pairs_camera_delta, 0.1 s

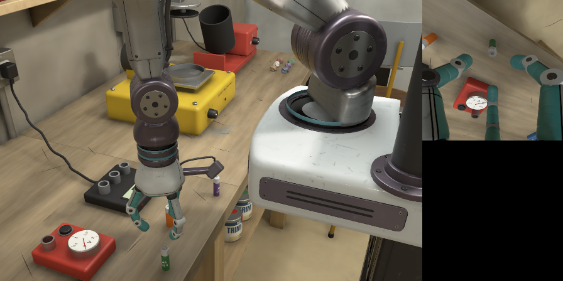R -78 135 694, 0 87 50, -38 46 -80, 48, tips 0 -33 123, 26 15 123, -26 15 123. Camera 566, 0 -87 -49

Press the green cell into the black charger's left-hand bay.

position x=+0 y=+20 z=+12 rotation rx=-0.1 ry=-0.1 rz=+0.3 grip=-10 thumb thumb_x=+0 thumb_y=+4 thumb_z=+0 index index_x=-1 index_y=-1 index_z=+0 middle middle_x=+1 middle_y=-1 middle_z=+0
